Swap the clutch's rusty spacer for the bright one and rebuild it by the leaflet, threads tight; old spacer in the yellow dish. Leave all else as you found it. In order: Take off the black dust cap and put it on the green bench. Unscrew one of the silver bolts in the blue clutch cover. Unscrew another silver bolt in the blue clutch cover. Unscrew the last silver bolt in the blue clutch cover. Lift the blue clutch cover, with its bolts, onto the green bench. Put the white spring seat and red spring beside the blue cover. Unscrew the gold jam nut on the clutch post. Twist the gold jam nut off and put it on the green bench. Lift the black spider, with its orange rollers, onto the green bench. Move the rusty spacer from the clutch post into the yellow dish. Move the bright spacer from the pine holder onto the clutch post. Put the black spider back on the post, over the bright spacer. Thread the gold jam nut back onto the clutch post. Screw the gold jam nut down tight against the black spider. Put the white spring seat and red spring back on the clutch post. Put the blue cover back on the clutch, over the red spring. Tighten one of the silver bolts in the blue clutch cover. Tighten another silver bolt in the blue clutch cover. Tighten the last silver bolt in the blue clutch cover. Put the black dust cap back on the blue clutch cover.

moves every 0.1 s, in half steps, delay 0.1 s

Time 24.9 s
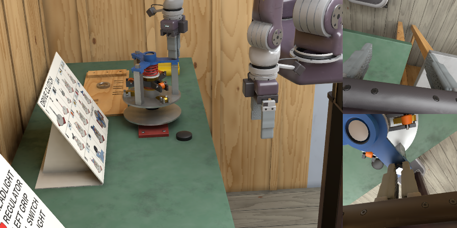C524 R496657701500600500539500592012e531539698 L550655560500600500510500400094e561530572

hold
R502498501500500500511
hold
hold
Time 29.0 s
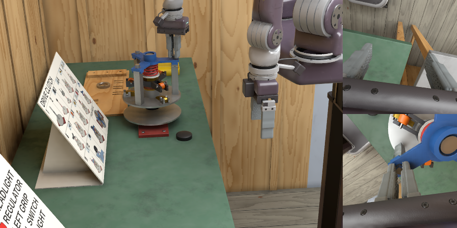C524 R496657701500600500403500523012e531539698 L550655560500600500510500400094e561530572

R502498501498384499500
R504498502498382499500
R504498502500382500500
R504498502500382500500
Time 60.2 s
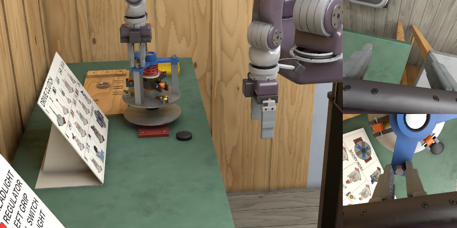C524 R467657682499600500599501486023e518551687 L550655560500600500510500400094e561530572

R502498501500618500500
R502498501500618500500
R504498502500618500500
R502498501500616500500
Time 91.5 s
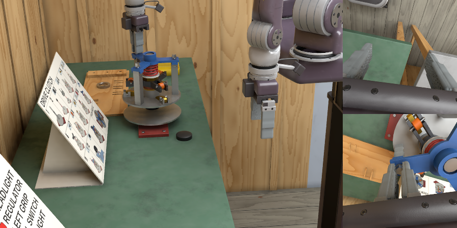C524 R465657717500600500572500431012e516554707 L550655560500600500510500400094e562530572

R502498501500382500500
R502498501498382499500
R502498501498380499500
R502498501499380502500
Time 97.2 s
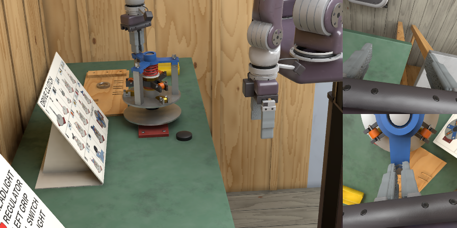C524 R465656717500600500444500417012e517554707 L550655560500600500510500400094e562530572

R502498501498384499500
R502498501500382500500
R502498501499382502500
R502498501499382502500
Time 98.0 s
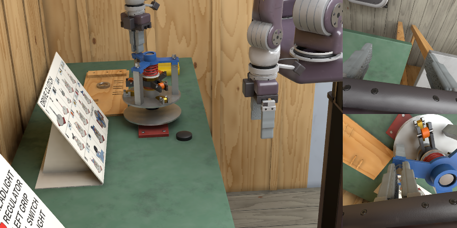C524 R465656717500600500591500459012e517554707 L550655560500600500510500400094e562530572

R503498499499382502500
R503498499499382502500
R503498499500382500500
R503498499500382500500
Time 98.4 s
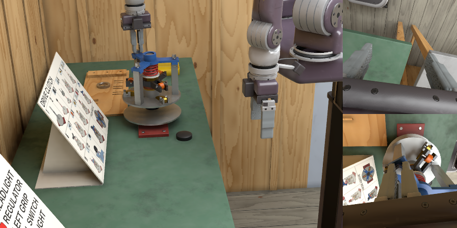C524 R465656717500600500594500534012e517554707 L550655560500600500510500400094e562530572

R503498499498390499500
R503498499498430499500
hold
hold
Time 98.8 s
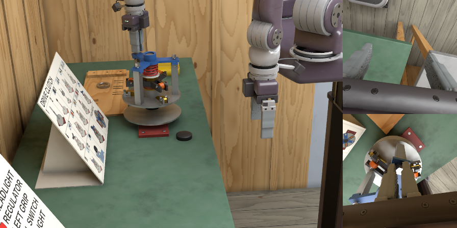C524 R465656717500600500546500589012e517554707 L550655560500600500510500400094e562530572

hold
R503498499500500500511
hold
R502498501
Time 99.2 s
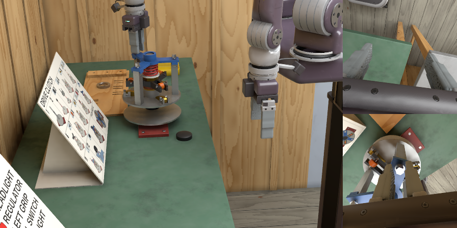C524 R465656717500600500546500589023e517554707 L550655560500600500510500400094e562530572

hold
R502498501499526502500
R502498501500572500500
R502498501500606500500
R503498499500618500500
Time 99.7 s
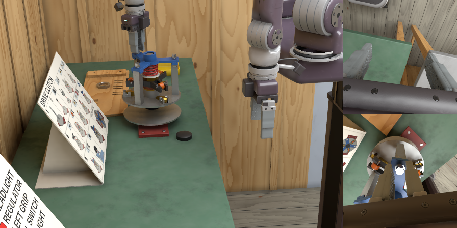C524 R465656717500600500573500568023e517554707 L550655560500600500510500400094e562530572

R503498499500618500500
R502498501501618498500
R502498501501618498500
R503500499503616499500
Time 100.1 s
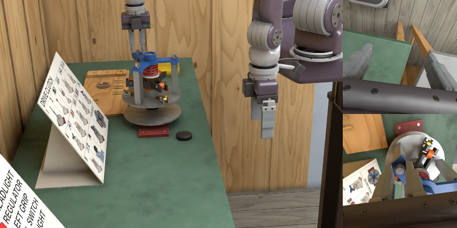C524 R465656717500600500600500498023e517554707 L550655560500600500510500400094e562530572

R503500499502618501500
R502498501500618500500
R502496501500618500500
R502498501500618500500
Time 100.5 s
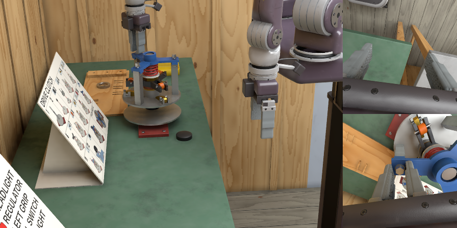C524 R465656717500600500563500422023e517554707 L550655560500600500510500400094e562530572

R503498499500616500500
R503498499500616500500
R503498499500618500500
R502500501500618500500
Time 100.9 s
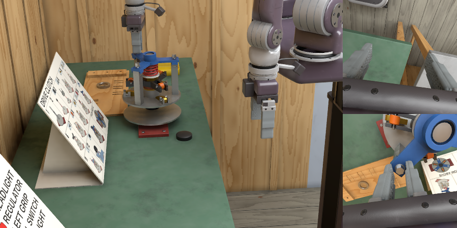C524 R465656717500600500481500402023e517554707 L550655560500600500510500400094e562530572

R502500501500618500500
R502498501500616500500
R503498499500618500500
R503498499500618500500
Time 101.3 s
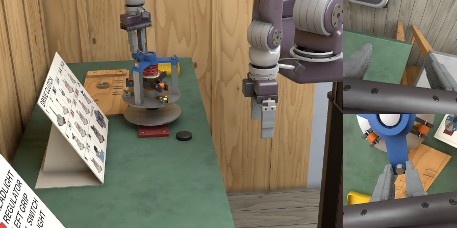C524 R465656717500600500408500461023e517554707 L550655560500600500510500400094e562530572

R502498501500618500500
R502498501500616500500
R502498501502618501500
R502498501502618501500
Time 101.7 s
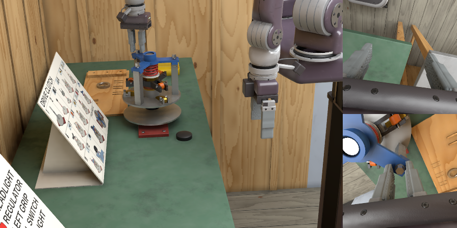C524 R465656717500600500407500536023e517554707 L550655560500600500510500400094e562530572

R503498499500590500500
R503498499500546500500
R502498501500512500477
hold
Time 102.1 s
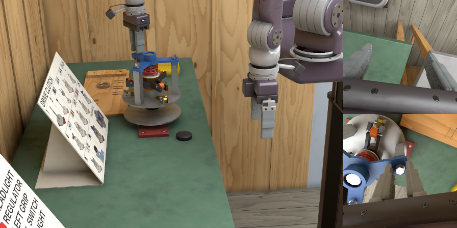C524 R465656717500600500446500584023e517554707 L550655560500600500510500400094e562530572

hold
hold
R502498501500474500500
R502498501500428500500
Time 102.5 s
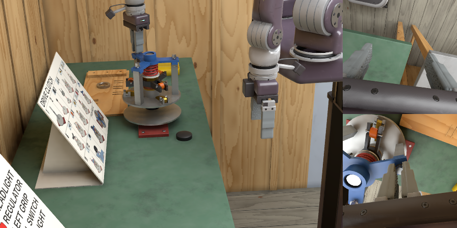C524 R465656717500600500445500583012e517554707 L550655560500600500510500400094e562530572

R502498501500394500500
R503498499500384500500
R503498499500382500500
R503498499498382499500
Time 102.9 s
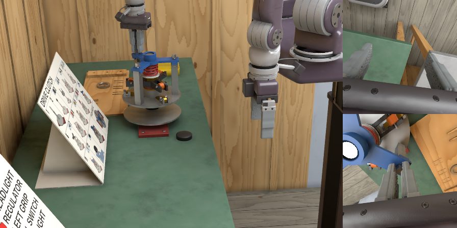C524 R465656717500600500401500511012e517554707 L550655560500600500510500400094e562530572

R503498499498382499500
R503498499498384499500
R503498499500384500500
R503498499500382500500
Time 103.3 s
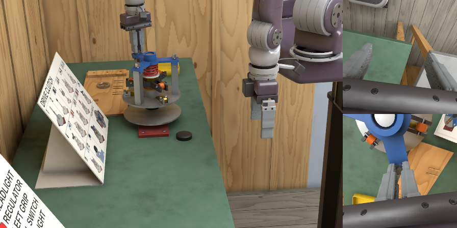C524 R465656717500600500427500431012e517554707 L550655560500600500510500400094e562530572

R503498499498382499500
R503498499498382499500
R503498499498382499500
R503498499500382500500
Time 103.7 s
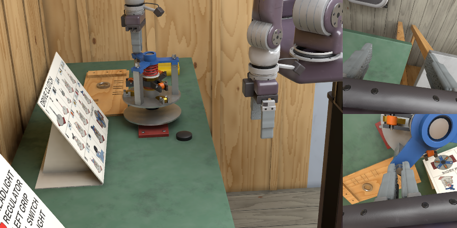C524 R465656717500600500506500400012e517554707 L550655560500600500510500400094e562530572

R502498501499382502500
R502498501497382501500
R502498501500382500500
R502498501500384500500
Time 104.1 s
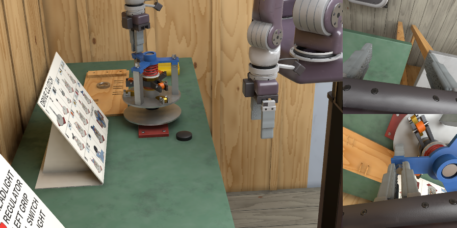C524 R465656717500600500580500441012e517554707 L550655560500600500510500400094e562530572

R502498501500382500500
R502498501499382502500
R502498501499382502500
R502498501500384500500
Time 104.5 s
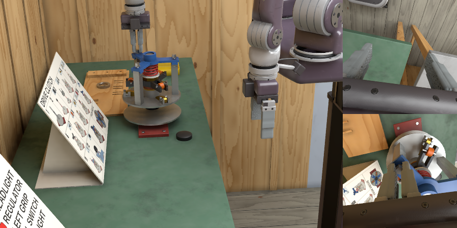C524 R465656717500600500597500523012e517554707 L550655560500600500510500400094e562530572

R502498501500382500500
R502498501499382502500
R502498501499408502500
R502498501500454500500
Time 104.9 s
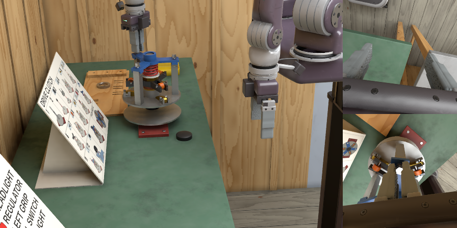C524 R465656717500600500551500586012e517554707 L550655560500600500510500400094e562530572

hold
hold
R502498501500500500511
hold
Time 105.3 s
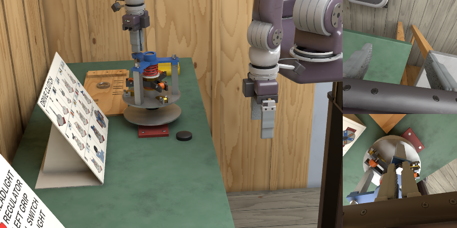C524 R465656717500600500546500589023e517554707 L550655560500600500510500400094e562530572

hold
hold
R503498499500508500500
R503498499500548500500
R502498501500592500500
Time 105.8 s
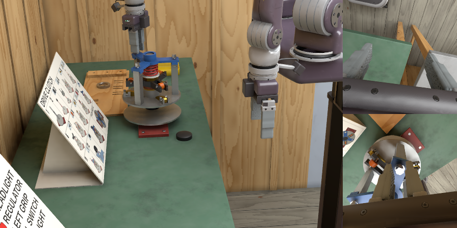C524 R465656717500600500548500588023e517554707 L550655560500600500510500400094e562530572

R502498501500614500500
R502498501500618500500
R503498499500618500500
R503498499502618501500
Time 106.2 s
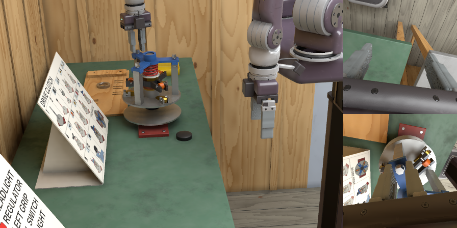C524 R465656717500600500598500520023e517554707 L550655560500600500510500400094e562530572

R502498501503618499500
R502498501500616500500
R502498501500616500500
R503498499500618500500
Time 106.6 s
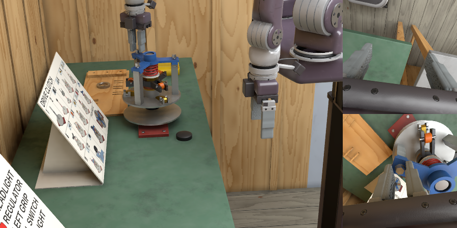C524 R465656717500600500578500438023e517554707 L550655560500600500510500400094e562530572

R503500499500618500500
R503500499500618500500
R502498501500618500500
R502498501500616500500
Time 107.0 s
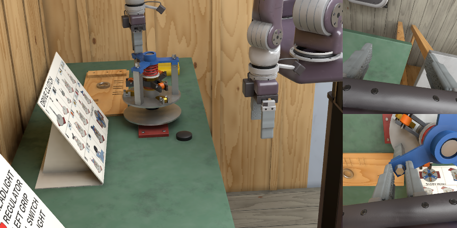C524 R465656717500600500513500401023e517554707 L550655560500600500510500400094e562530572

R502498501500616500500
R503498499500618500500
R503498499500618500500
R502498501500616500500
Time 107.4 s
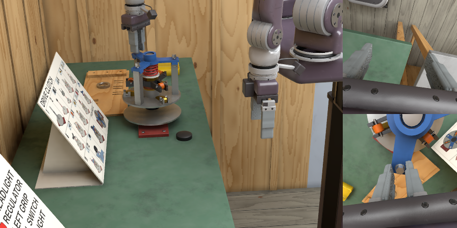C524 R465656717500600500425500434023e517554707 L550655560500600500510500400094e562530572

R502498501500618500500
R502498501500618500500
R503498499500616500500
R503498499502618501500
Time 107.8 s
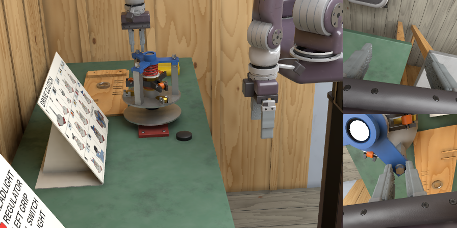C524 R465656717500600500400500504023e517554707 L550655560500600500510500400094e562530572

R502498501502618501500
R502498501500610500500
R502498501500568500500
R502498501500524500477
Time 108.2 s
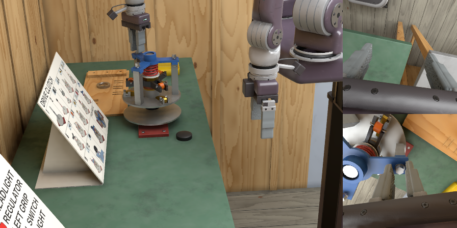C524 R465656717500600500443500582023e517554707 L550655560500600500510500400094e562530572

R501498498500504500500
hold
hold
R502498501500492500500
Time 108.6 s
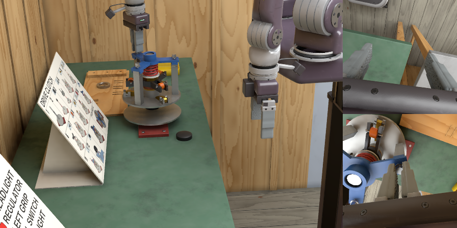C524 R465656717500600500447500585012e517554707 L550655560500600500510500400094e562530572

R502498501500450500500
R502498501500408500500
R502498501500388500500
R503498499499384502500
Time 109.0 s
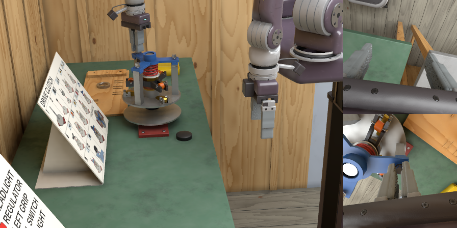C524 R465656717500600500415500553012e517554707 L550655560500600500510500400094e562530572

R503498499498382499500
R503498499498382499500
R503498499498382499500
R503498499500382500500
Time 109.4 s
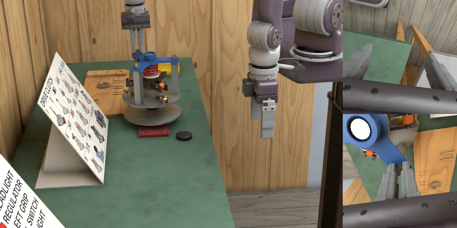C524 R465656717500600500405500469012e517554707 L550655560500600500510500400094e562530572

R503498499500382500500
R503498499498382499500
R503498499498382499500
R503498499500382500500
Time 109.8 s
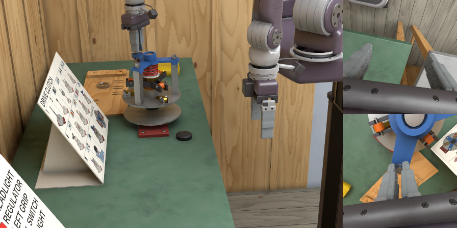C524 R465656717500600500454500411012e517554707 L550655560500600500510500400094e562530572

R503498499499384502500
R503498499497382501500
R504498502500382500500
R504498502500382500500
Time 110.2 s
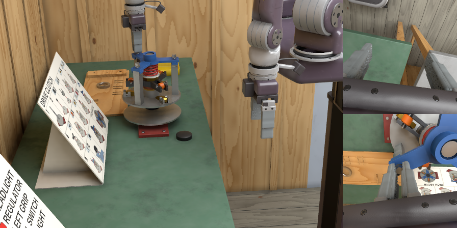C524 R465656717500600500538500408012e517554707 L550655560500600500510500400094e562530572

R502498501500382500500
R502498501500382500500
R502498501500384500500
R502498501499382502500
